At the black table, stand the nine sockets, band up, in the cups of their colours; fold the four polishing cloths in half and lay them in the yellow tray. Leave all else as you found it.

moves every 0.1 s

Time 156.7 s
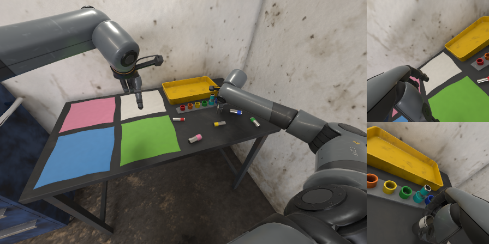C542 R548616407500600500509500600022t517525624i525564625m506564625r487540567e597573307 L458572362500600500538500407071t517513622i529395624m506456575r487460567e405526274

Rt503529491i499486496m500490495
Rt503528490i499486495m500489495r500500497
Rt504528490i499485495m500487495r500500497
Rr500500497
Ri499484495m500486494r500500497
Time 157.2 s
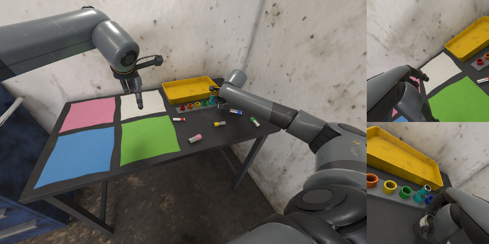C542 R548616407500600500509500600019t516529623i525562625m506565624r487540563e597573307 L458572362500600500538500407071t517513622i529395624m506456575r487460567e405526274

Rt504528489i499484494r500500497
Rt504529489
Rt504530489r500501497
Rt504530488i499484494m500485493
hold
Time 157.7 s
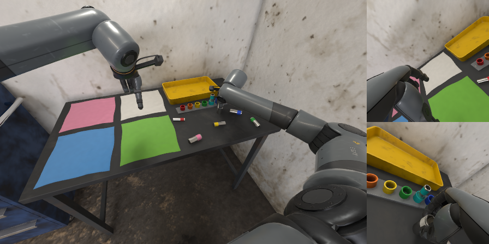C542 R548616407500600500509500600018t516529623i525562625m506565624r487541558e597573307 L458572362500600500538500407071t517513622i529395624m506456575r487460567e405526274

Rr500501499
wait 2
R500498500
R500496500
R500495500
R500494499
